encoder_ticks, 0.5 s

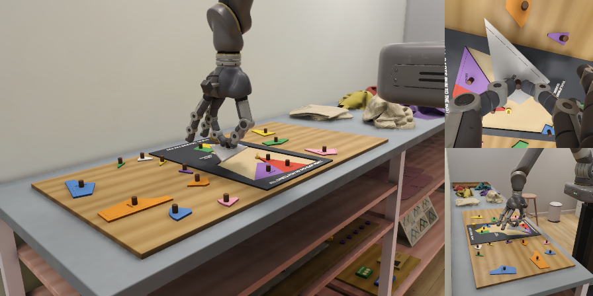R joints -22 40 -11 111 7 33 -26, 565 118 92, 4 1 -100, 95 31 5, 6, tips 0 -17 175, 30 95 177, 0 12 178, -30 95 176. Torso joints 809. Base. Camera -153 670 315, 77 -58 -26, -60 -80 -3
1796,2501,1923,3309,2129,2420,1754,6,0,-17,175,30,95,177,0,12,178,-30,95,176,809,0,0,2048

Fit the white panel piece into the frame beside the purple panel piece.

1905,2518,2005,3331,2074,2367,1532,0,0,-8,171,30,95,177,0,-1,172,-30,95,177,808,0,0,2048
